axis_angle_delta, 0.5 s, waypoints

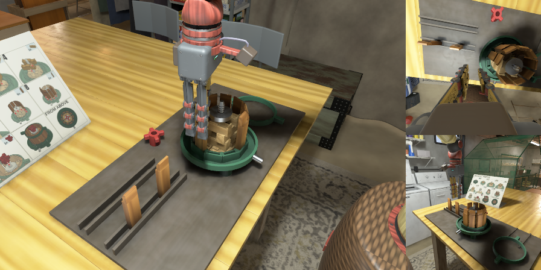R 500 183 204, 1 -2 -100, 33 -95 2, 25. Camera 196 548 558, 49 -60 -63, -76 -64 2

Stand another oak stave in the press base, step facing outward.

position: 1.5 9.1 0.0; rotation: 0.02 0.00 -1.00 53.2; gripper: 2.5
